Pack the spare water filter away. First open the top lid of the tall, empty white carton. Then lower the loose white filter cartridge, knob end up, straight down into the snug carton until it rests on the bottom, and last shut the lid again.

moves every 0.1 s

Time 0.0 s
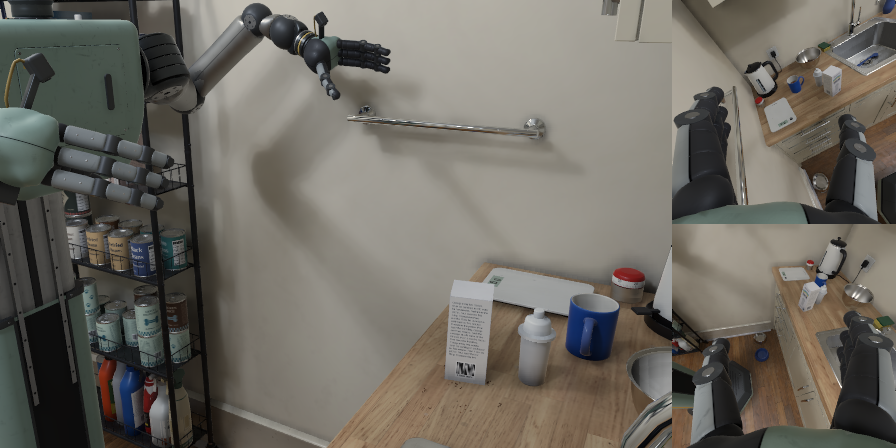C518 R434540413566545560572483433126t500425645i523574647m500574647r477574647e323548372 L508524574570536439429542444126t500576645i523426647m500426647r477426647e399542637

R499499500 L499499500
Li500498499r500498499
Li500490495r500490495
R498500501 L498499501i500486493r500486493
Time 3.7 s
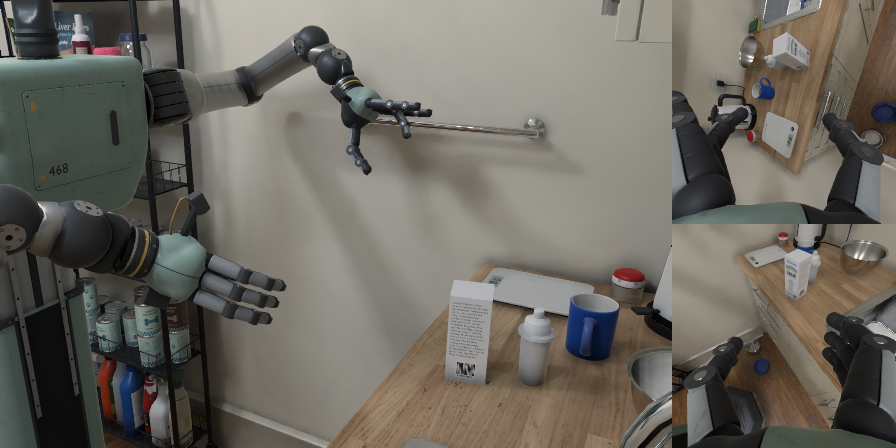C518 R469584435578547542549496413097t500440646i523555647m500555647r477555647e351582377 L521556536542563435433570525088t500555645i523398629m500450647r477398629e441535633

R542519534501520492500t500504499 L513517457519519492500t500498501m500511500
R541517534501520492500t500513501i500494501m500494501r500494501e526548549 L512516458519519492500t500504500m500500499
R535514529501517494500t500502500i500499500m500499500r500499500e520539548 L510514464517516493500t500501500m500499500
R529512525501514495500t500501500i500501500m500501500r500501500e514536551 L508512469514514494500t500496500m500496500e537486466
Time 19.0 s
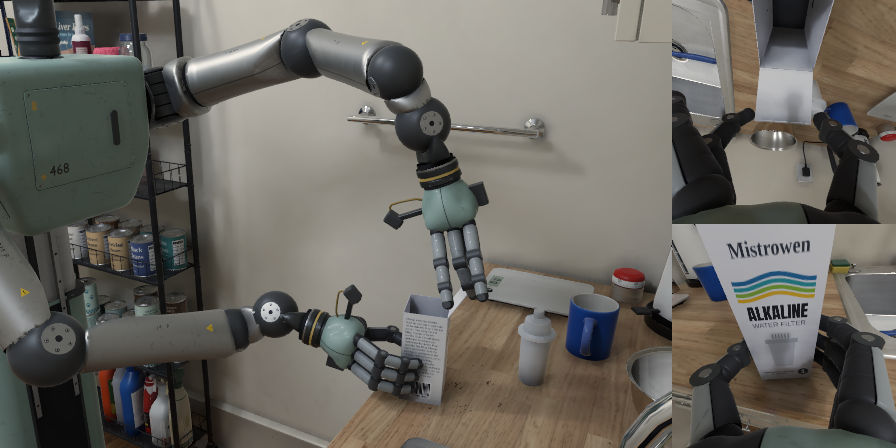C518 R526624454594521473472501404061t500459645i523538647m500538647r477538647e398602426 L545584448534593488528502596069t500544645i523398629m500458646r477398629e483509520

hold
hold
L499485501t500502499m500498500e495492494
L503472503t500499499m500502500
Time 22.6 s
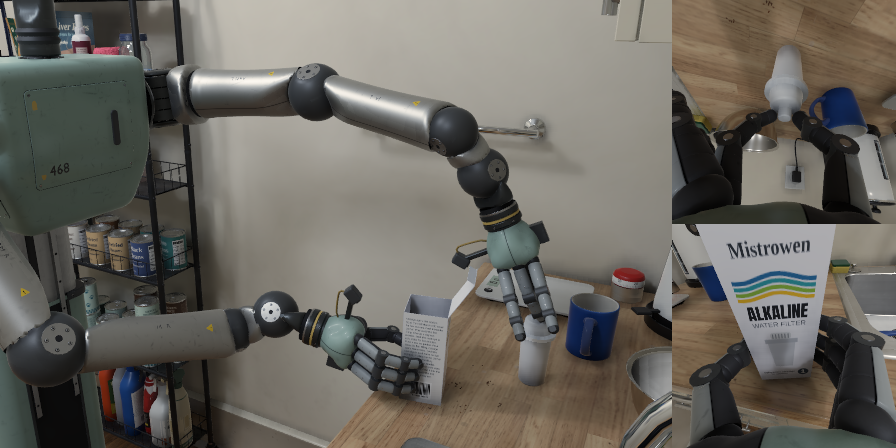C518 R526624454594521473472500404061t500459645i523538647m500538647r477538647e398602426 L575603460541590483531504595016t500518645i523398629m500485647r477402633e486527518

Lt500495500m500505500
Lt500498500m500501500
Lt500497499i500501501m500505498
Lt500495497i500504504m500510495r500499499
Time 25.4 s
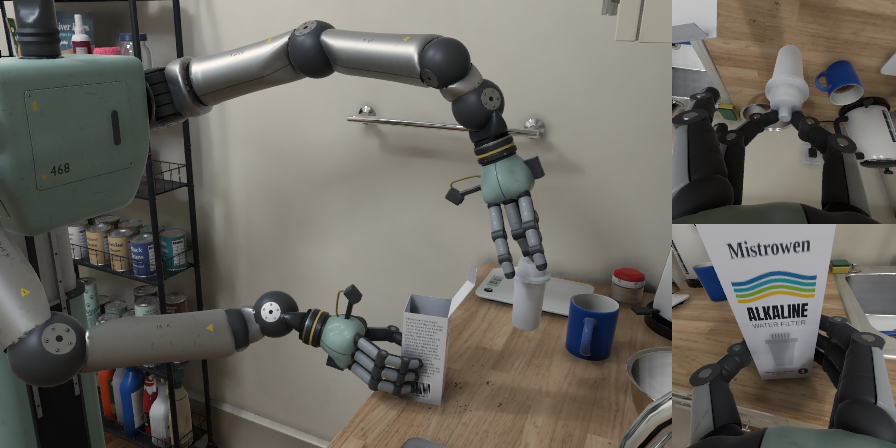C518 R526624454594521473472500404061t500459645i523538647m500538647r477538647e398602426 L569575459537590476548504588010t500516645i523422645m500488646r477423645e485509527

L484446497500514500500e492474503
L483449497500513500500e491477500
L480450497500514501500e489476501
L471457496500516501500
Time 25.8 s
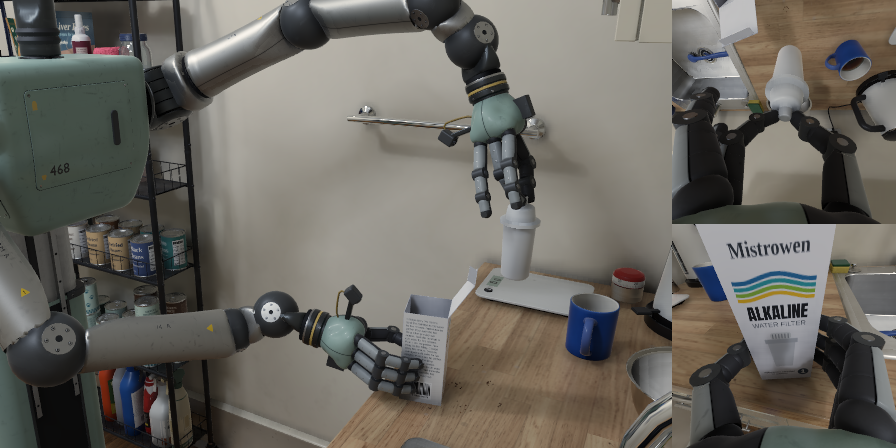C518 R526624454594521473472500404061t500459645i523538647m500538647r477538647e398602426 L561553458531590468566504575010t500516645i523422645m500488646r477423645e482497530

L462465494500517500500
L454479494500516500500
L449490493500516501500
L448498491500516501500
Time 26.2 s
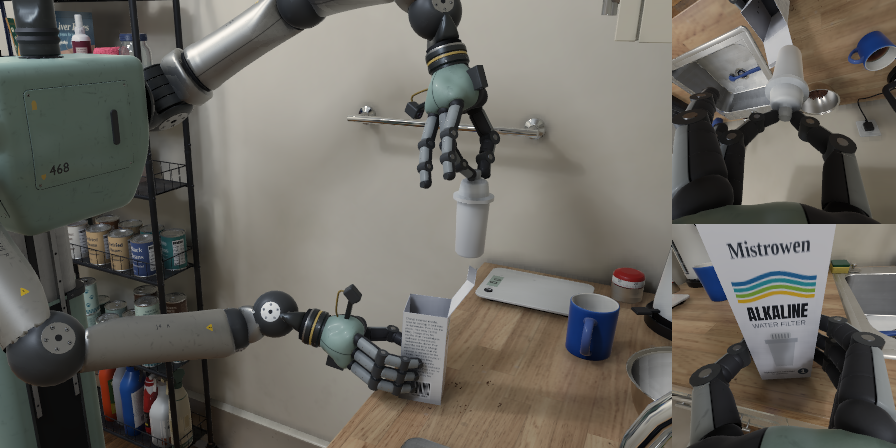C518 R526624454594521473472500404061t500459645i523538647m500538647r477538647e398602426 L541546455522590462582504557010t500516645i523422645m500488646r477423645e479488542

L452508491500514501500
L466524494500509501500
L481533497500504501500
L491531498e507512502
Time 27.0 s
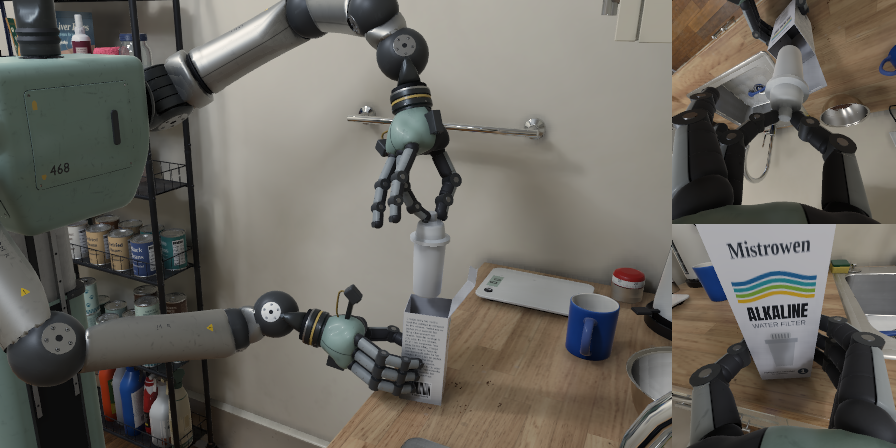C518 R526624454594521473472500404061t500459645i523538647m500538647r477538647e398602426 L529560453517590459588505547010t500516645i523422645m500488646r477423645e483493550

hold
hold
hold
L500499499
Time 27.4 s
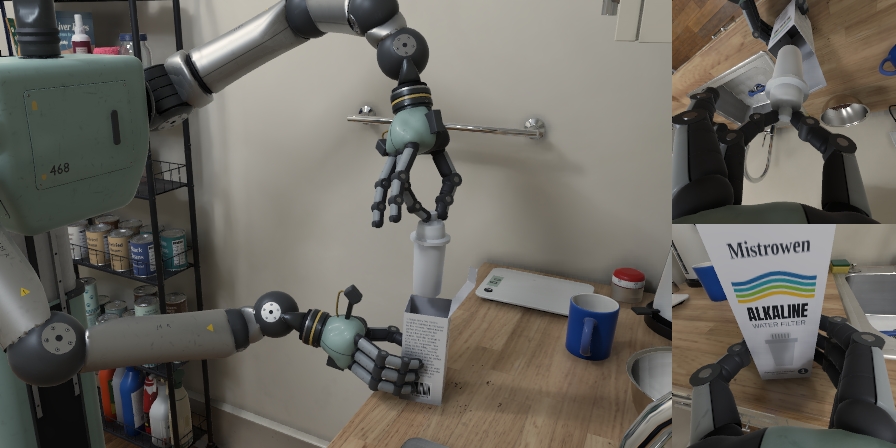C518 R526624454594521473472500404061t500459645i523538647m500538647r477538647e398602426 L529560453517590459588505547010t500516645i523422645m500488646r477423645e483493550

hold
Lt500491497m500511496
hold
hold
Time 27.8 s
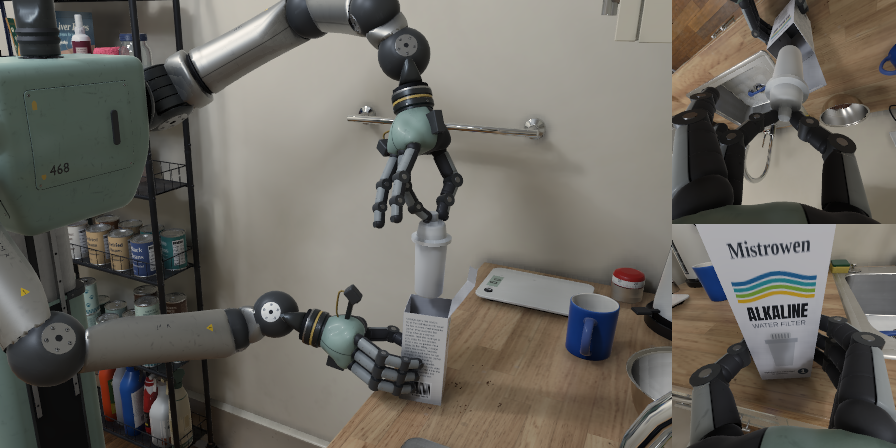C518 R526624454594521473472500404061t500459645i523538647m500538647r477538647e398602426 L529560453517590459588505547010t500515645i523422645m500488647r477423645e483493550

hold
L498509499
L498521499
L499528500
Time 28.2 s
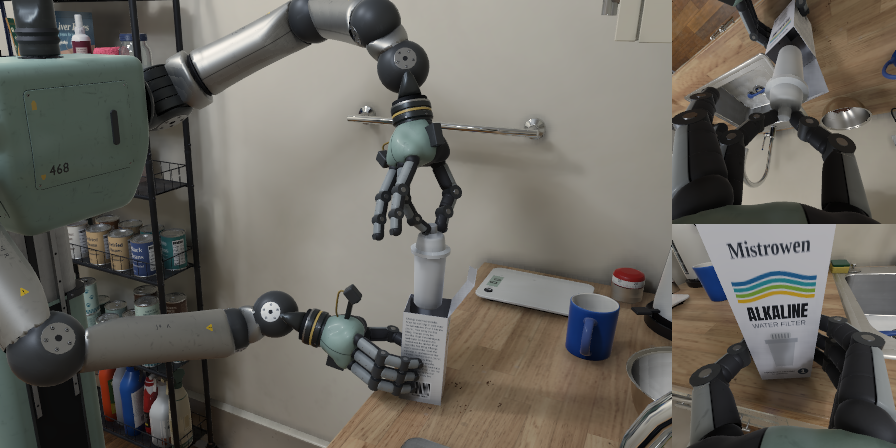C518 R526624454594521473472500404061t500459645i523538647m500538647r477538647e398602426 L529566452517590459588505547010t500515645i523422645m500487647r477423645e484495550

L499530501
L499530500
L498529500
L498523500
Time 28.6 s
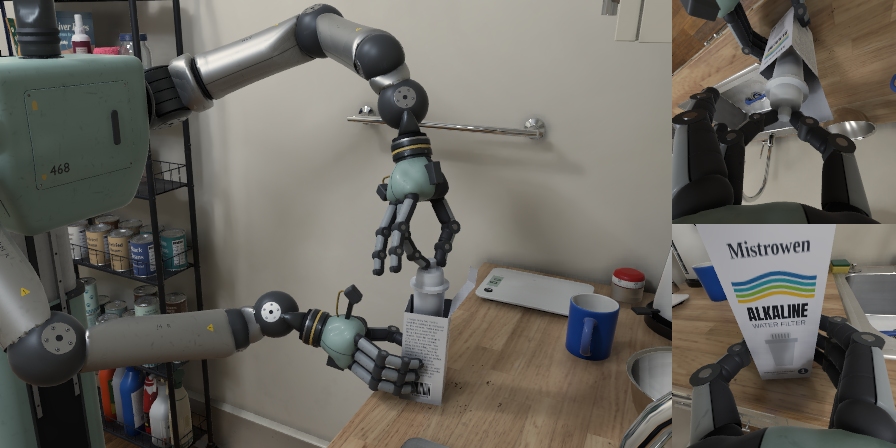C518 R526624454594521473472500404061t500459645i523538647m500538647r477538647e398602426 L530580452517590459588505547010t500515645i523422645m500487647r477423645e487502550

L498517500
L498508500
hold
hold
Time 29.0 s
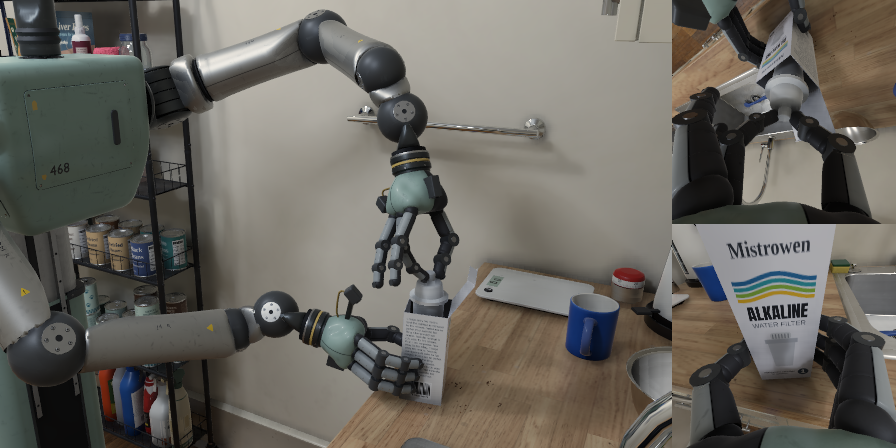C518 R526624454594521473472500404061t500459645i523538647m500538647r477538647e398602426 L530583452517590459588505547010t500515645i523422645m500487647r477423645e488505550

hold
hold
L498503500
L498507500e500501495
L499510500e501503494
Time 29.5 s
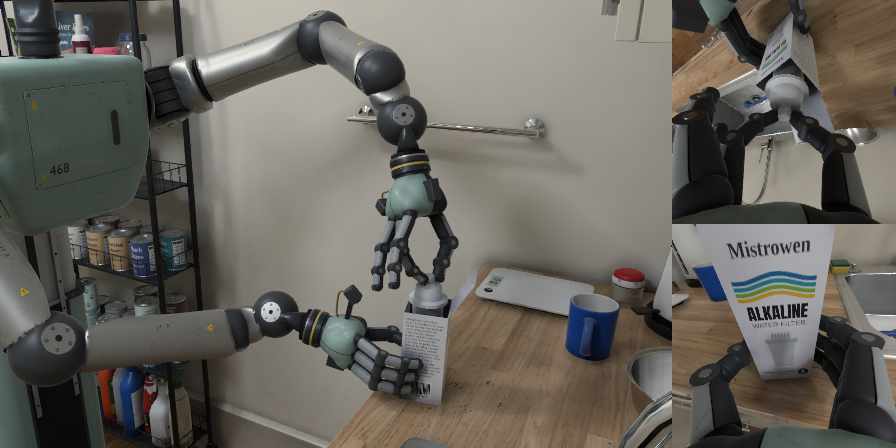C518 R526624454594521473472500404061t500459645i523538647m500538647r477538647e398602426 L530585453517590459588505547010t500515645i523422645m500487647r477423645e488505550

L498509499
L498506500
hold
hold
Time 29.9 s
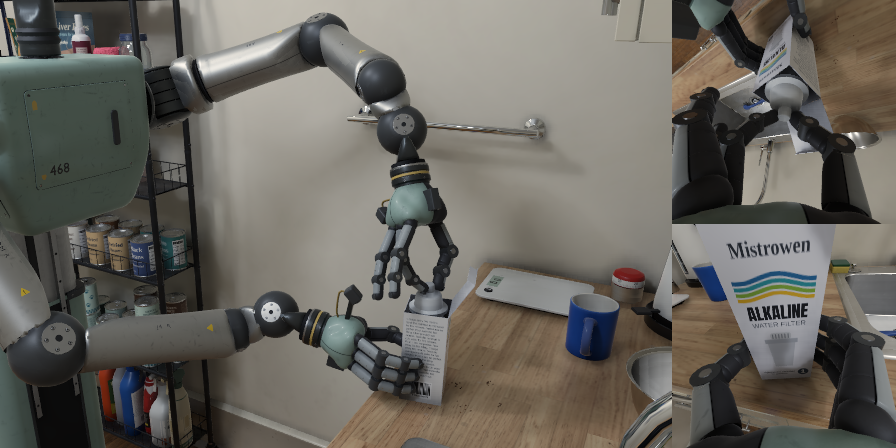C518 R526624454594521473472500404061t500459645i523538647m500538647r477538647e398602426 L530588452517590459588505547010t500515645i523422645m500487647r477423645e489506550

L498499500
hold
hold
hold
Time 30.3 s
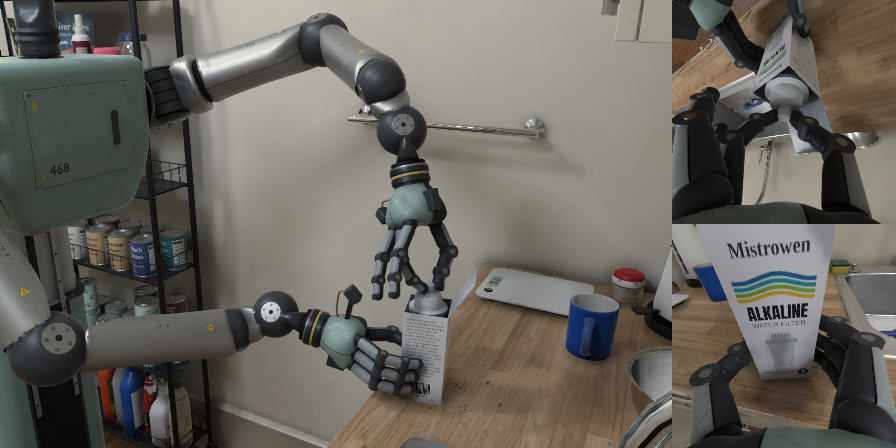C518 R526624454594521473472500404061t500459645i523538647m500538647r477538647e398602426 L530588452517590459588505547010t500515645i523422645m500487647r477423645e489506550

hold
L499503499507500503500
L500508498513500507500t500494497m500510496
L500511496516500508500t500495498m500509497
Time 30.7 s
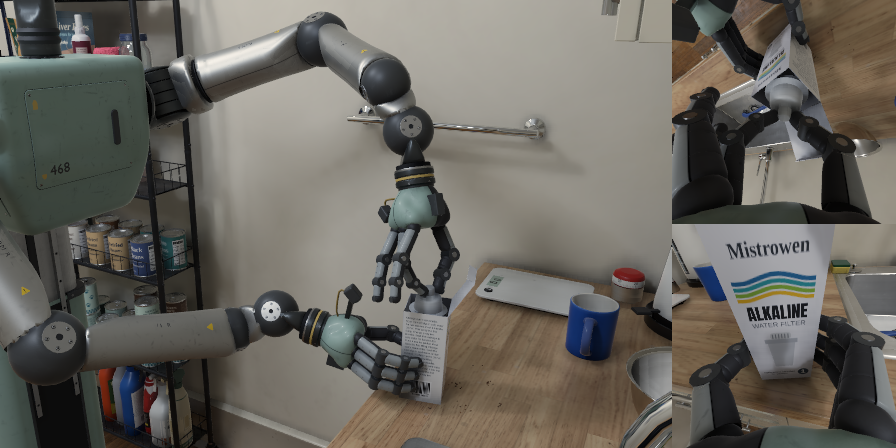C518 R526624455594521473472500404061t500459645i523538647m500538647r477538647e398602426 L530590452512594468588505547010t500515645i523422645m500487647r477423645e488506541

L500512497517500508500i500499500m500508497r500499500
L500511498517500509500t500495498i500498499m500507497r500497499
L500510499516499508500t500496498i500497498r500496498
L499508498511499505500i500496498r500496498
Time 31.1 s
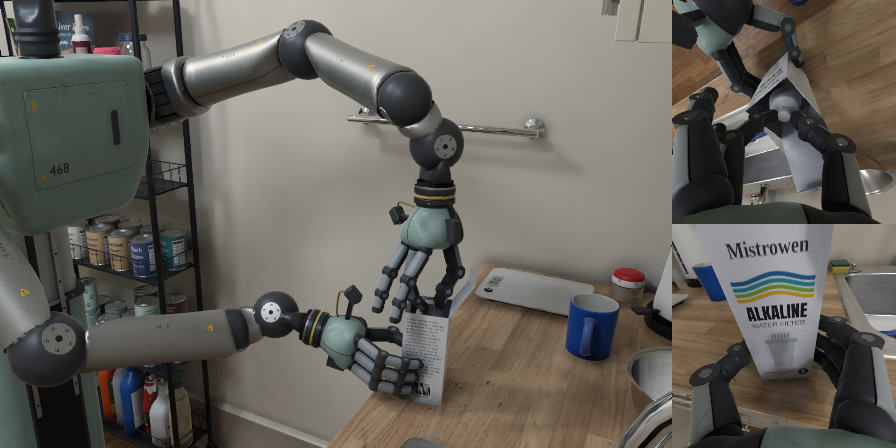C518 R526624454594521473472500404061t500458645i523538647m500538647r477538647e398602426 L531597452499600492587505549011t500515645i523421644m500487647r477420644e480510514

L498507498505500502500i500496498m500507498r500496498e486524465
L498506501502500501500i500496498
L498504502t500497499i500498499m500505498
Lt500499500i500501500m500502499r500501500
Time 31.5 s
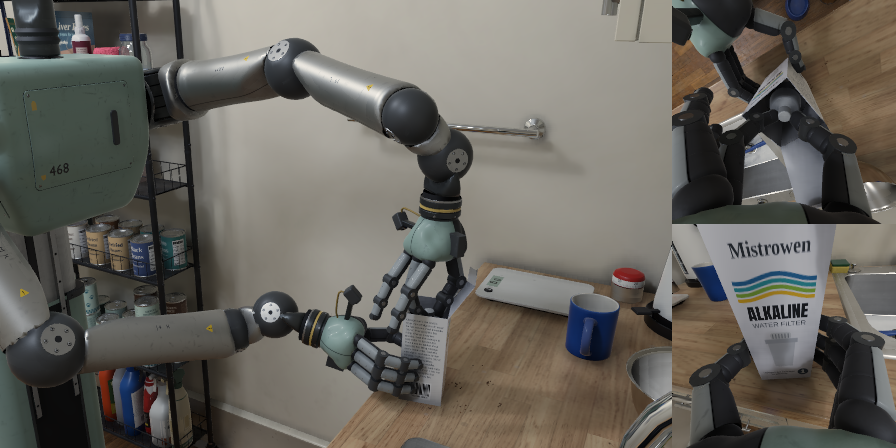C518 R526624454594521473472501404061t500459645i523538647m500538647r477538647e398602426 L530599451496600497587505549011t500516644i523416642m500487647r477417643e477516506

Lt500501500i500502501m500500499r500502501
Lm500499500
Lt500501500m500499500
Lt500502500m500498500
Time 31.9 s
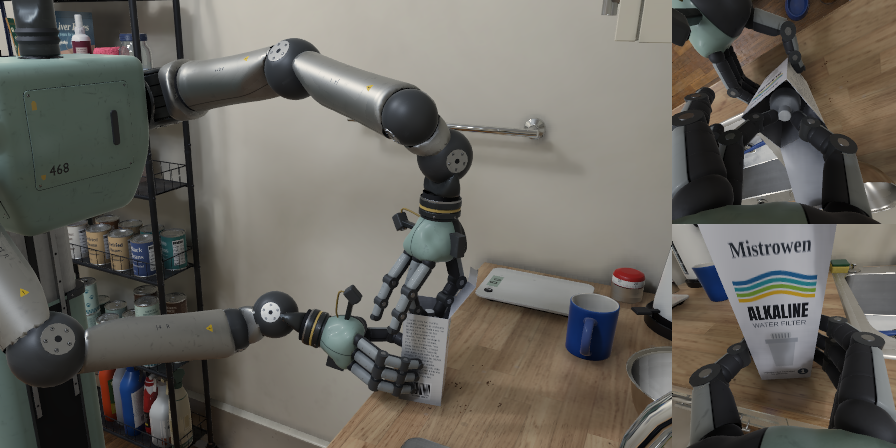C518 R526624454594521473472501404061t500459645i523538647m500538647r477538647e398602426 L530599451496600497587505549013t500517645i523418643m500487647r477419643e477516506

hold
Lm500497500
Lt500503500
Lm500496501
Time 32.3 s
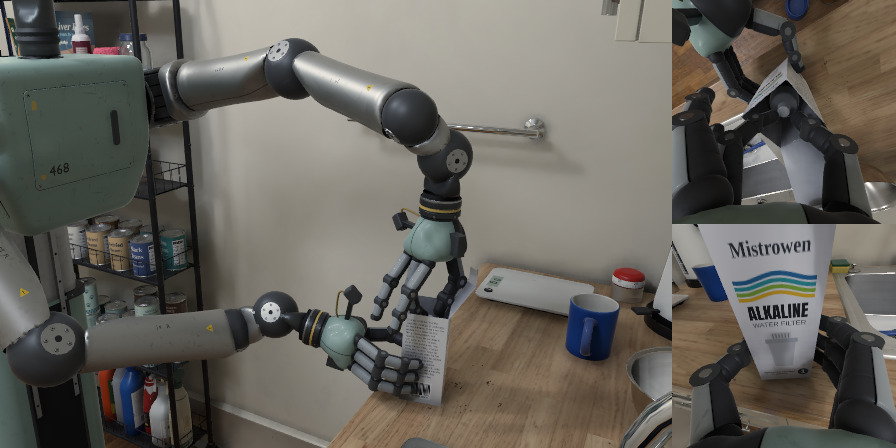C518 R526624454594521473472501404061t500459645i523538647m500538647r477538647e398602426 L531599451496600497587505549013t500517644i523418643m500486646r477419644e477516506

Lm500496501
Lm500496501
Lm500496501
Lm500495501
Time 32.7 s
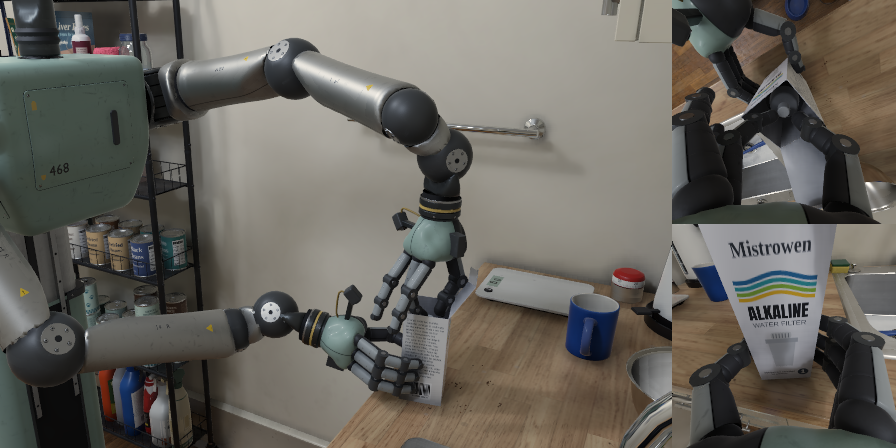C518 R526624454594521473472501404061t500459645i523538647m500538647r477538647e398602426 L531599451496600497587505549015t500518644i523418643m500486646r477419644e477516506

hold
Lt500502501
hold
R499499501499500500500 Lt500503501
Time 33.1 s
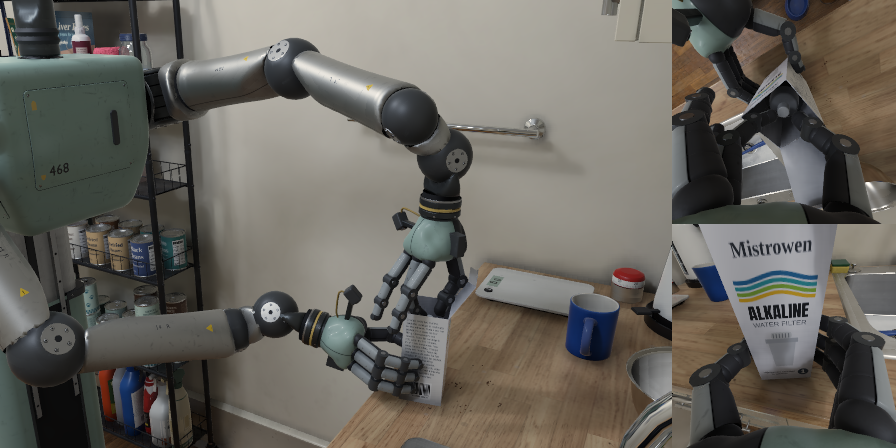C518 R526624454594521473472501404061t500459645i523538647m500538647r477538647e398602426 L531599451496600497587505549016t500518644i523418643m500485646r477419644e477516506

Lm500496501
hold
hold
hold
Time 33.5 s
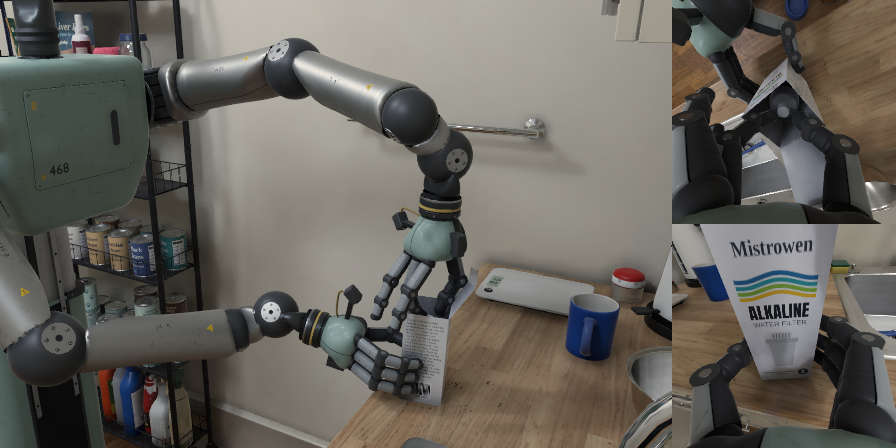C518 R526624454594521472472500404061t500459645i523538647m500538647r477538647e398602426 L531599451496600497587505549017t500519644i523418643m500485646r477419644e477516506

hold
hold
hold
hold
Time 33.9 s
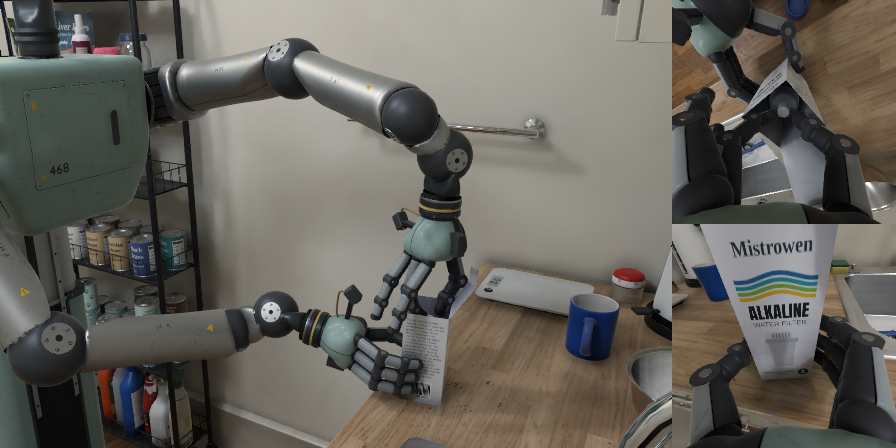C518 R526624454594521472472500404061t500459645i523538647m500538647r477538647e398602426 L531599451496600497587505549017t500519644i523418643m500485646r477419644e477516506

hold
Lm500496502
hold
hold
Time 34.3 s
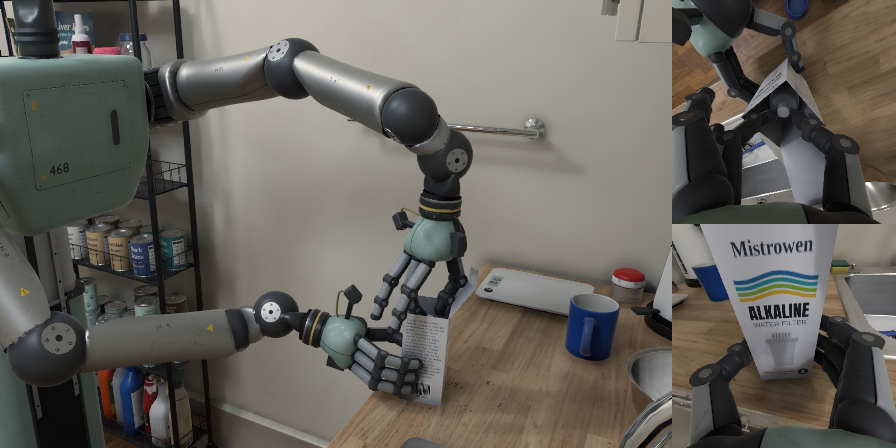C518 R526624454594521472472500404061t500459645i523538647m500538647r477538647e398602426 L531599451496600497587505549017t500519644i523418643m500484647r477419644e477516506

Lm500496501
hold
hold
hold
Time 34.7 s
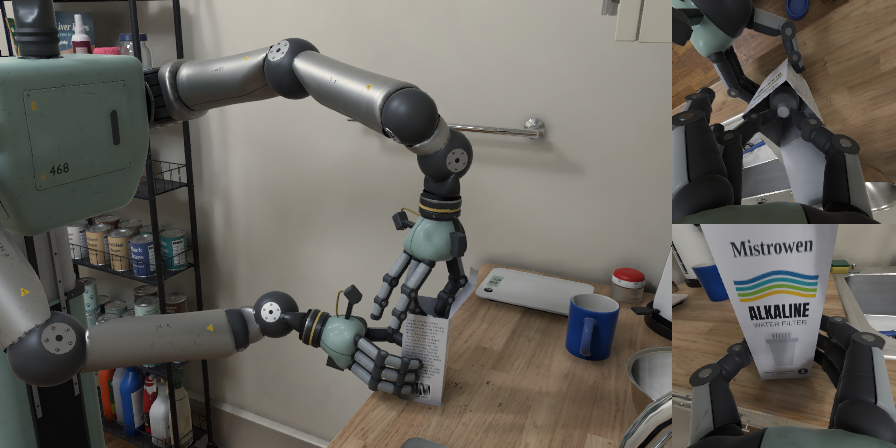C518 R526624454594521472472500404061t500459645i523538647m500538647r477538647e398602426 L531599451496600497587505549017t500519644i523418643m500484647r477419644e477516506

Lm500497500
hold
hold
hold
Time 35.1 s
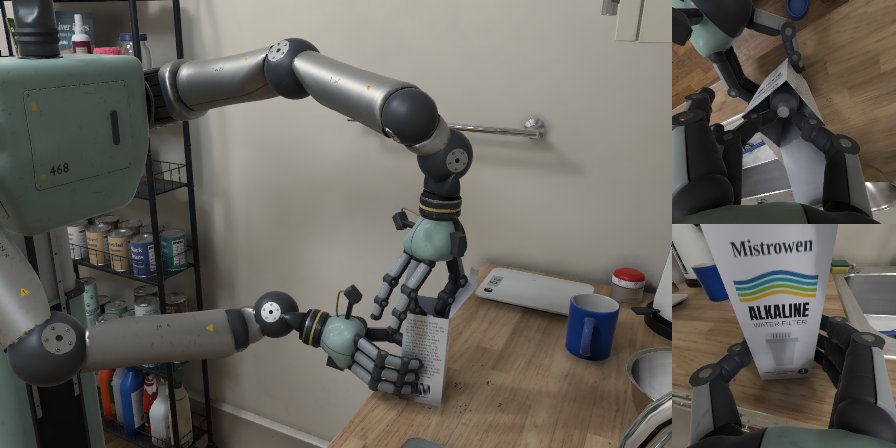C518 R526624454594521472472500404061t500459645i523538647m500538647r477538647e398602426 L531599451496600497587505549017t500519644i523418643m500485647r477419644e477516506

Lt500502501
hold
hold
hold
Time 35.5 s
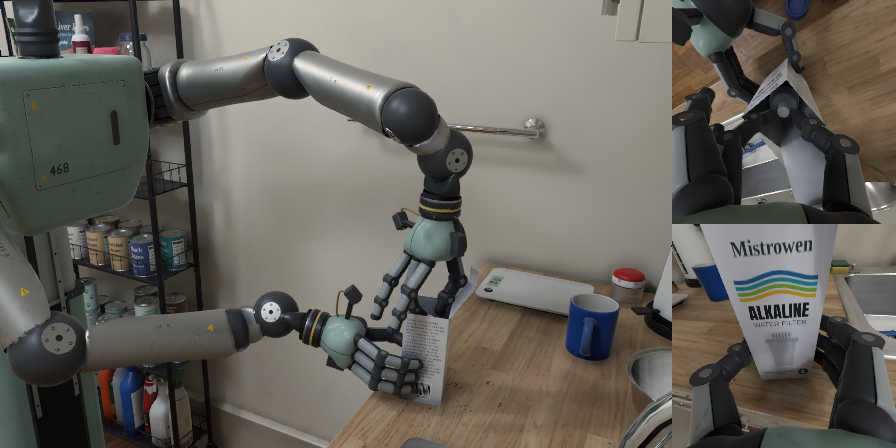C518 R526624454594521472472500404061t500459645i523538647m500538647r477538647e398602426 L531599451496600497587505549017t500519645i523418643m500485646r477419644e477516506

Lt500501500
L498496501
L498484501
L500473500500498499500
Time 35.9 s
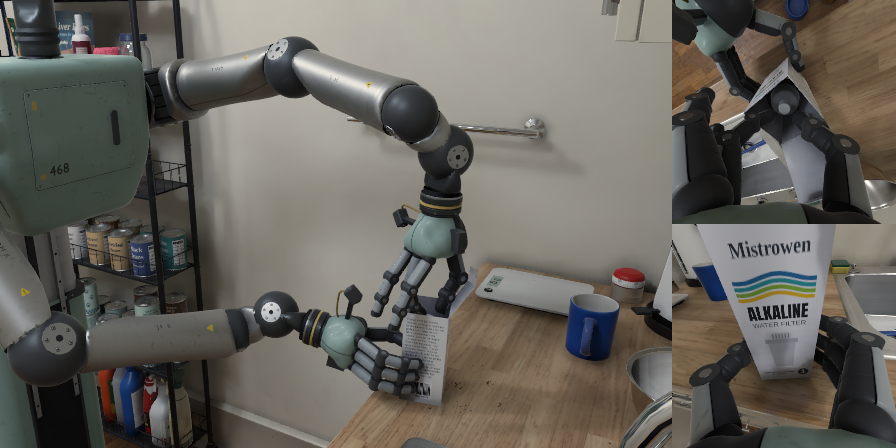C518 R526624454594521472472500404061t500459645i523538647m500538647r477538647e398602426 L531597451496600497587505549020t500520645i523418643m500482647r477419644e477515505

L503469499498491496500t500499500i500491495m500500499r500490494
L506470499496485494500i500487492m500501500r500486492
L509471500495483493500i500487492r500487492
L511473499496483493500i500488491m500501500r500488491
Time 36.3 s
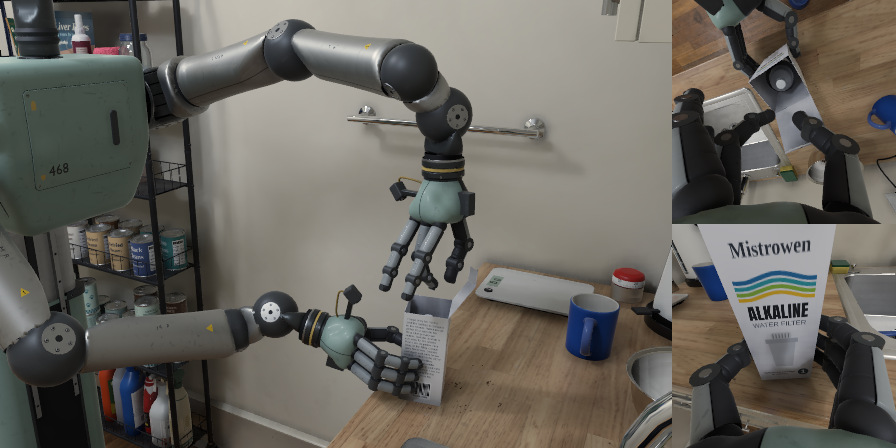C518 R526624454594521472472500404061t500459645i523538647m500538647r477538647e398602426 L534584450505600492577501564019t500519645i523408637m500482647r477407637e477508510

L512476498496483493500i500491493r500491493
L512481496496484493500i500493494r500493494
L514486497495483493500
L515492497495483493500r500499499
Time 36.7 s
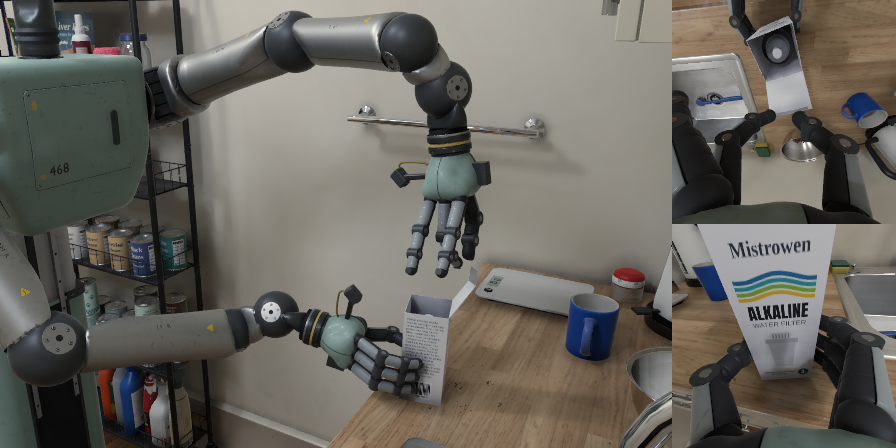C518 R526624454594521472472500404061t500459645i523538647m500538647r477538647e398602426 L541575448517598489558499581018t500519645i523399630m500483647r477400631e477506511

L516497497495483493500
L516501496496484493500r500498498
L515502495496484492500i500499500r500496496
L512507496496486493500
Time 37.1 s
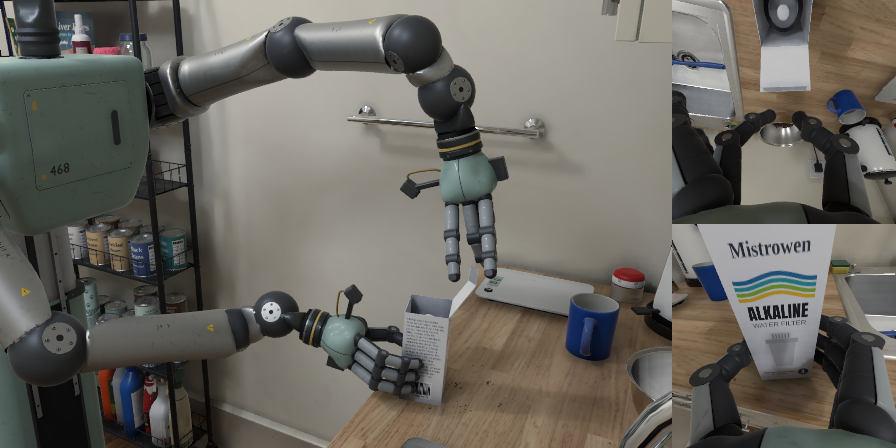C518 R526624454594521472472500404061t500459645i523538647m500538647r477538647e398602426 L549575446530595488536500593018t500519645i523398629m500483647r477401632e477508510

L507518499497491496500r500496496
L503524500499496498500
L500521501
L496512502
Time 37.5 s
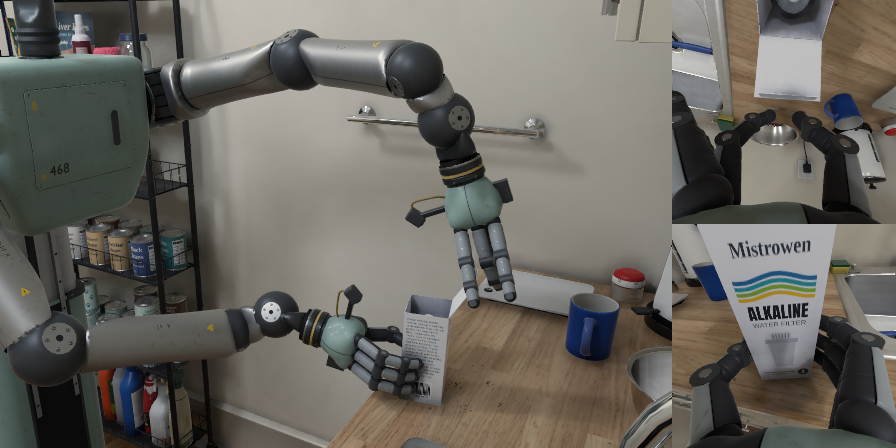C518 R526624454594521472472500404061t500459645i523538647m500538647r477538647e398602426 L552584445535593489527501596018t500519645i523397629m500483647r477401632e479513510

L489504504
L483496505
L478490506
L473490507e504486519
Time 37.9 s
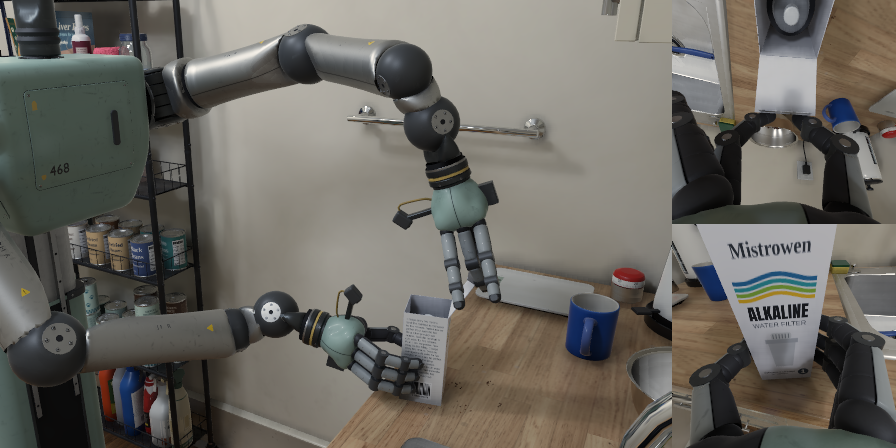C518 R526624454594521472472500404061t500459645i523538647m500538647r477538647e398602426 L547583447535593489528501596018t500519645i523397629m500483647r477401632e482510518

L470493509e504487520
L468498509500500501500e504491519
L468504508e502491515
L471510507e501494511
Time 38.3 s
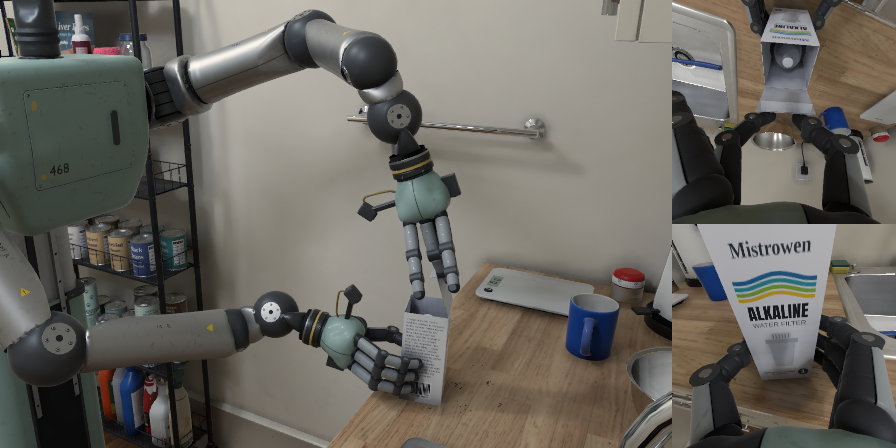C518 R526624454594521472472500404061t500459645i523538647m500538647r477538647e398602426 L534582451535593488528501596018t500519645i523397629m500483647r477401632e484504528

L474516507e503501509
L479517506
L487515503
L494512501
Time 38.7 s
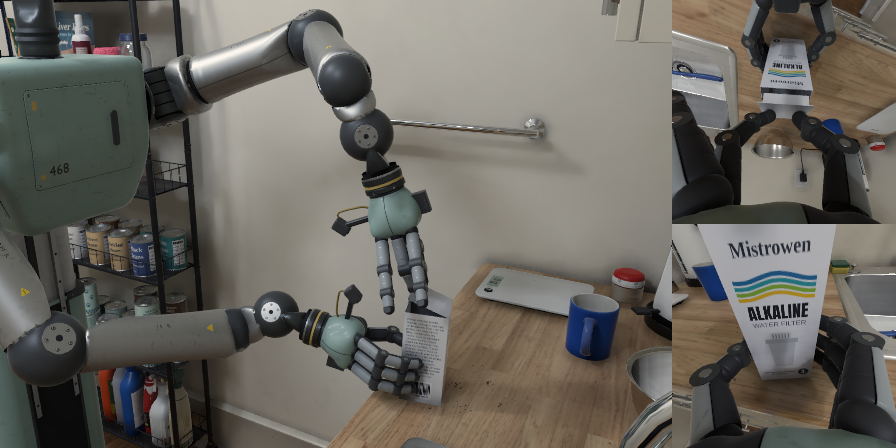C518 R526624454594521472472500404061t500459645i523538647m500538647r477538647e398602426 L526589453535593489528501596018t500519645i523397629m500483647r477401632e485505531

L498510500
L499508500
hold
hold
